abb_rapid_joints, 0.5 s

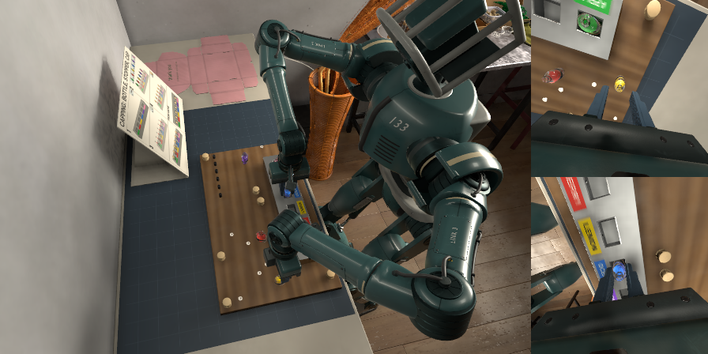R joints 108 15 -119 115 -83 62 3, 348 -29 60, 0 0 -100, 100 0 0, 21. L joints 109 50 -119 110 -83 72 -120, 433 232 90, 0 0 -100, -8 100 0, 38. Torso joints 369. Base. Camera 551 572 914, -14 -61 -78, -98 22 0
T_ROB_R: MoveAbsJ [107.8,15.5,-118.8,114.5,-83.2,61.7,3.2], vmax, fine, tool0;
T_ROB_R: g_MoveTo 21.2;
T_ROB_L: MoveAbsJ [109.4,50.3,-119.4,109.9,-83.1,72.5,-120.1], vmax, fine, tool0;
T_ROB_L: g_MoveTo 38.2;
Set_torso [369.3];
Set_base [0.0,0.0,0.0];

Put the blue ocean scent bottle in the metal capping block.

T_ROB_R: MoveAbsJ [108.3,15.8,-118.7,114.6,-82.3,61.8,2.6], vmax, fine, tool0;
T_ROB_R: g_MoveTo 0.2;
T_ROB_L: MoveAbsJ [109.6,50.3,-119.3,109.9,-82.9,72.8,-120.1], vmax, fine, tool0;
Set_torso [367.3];
Set_base [-0.1,-0.1,0.0];
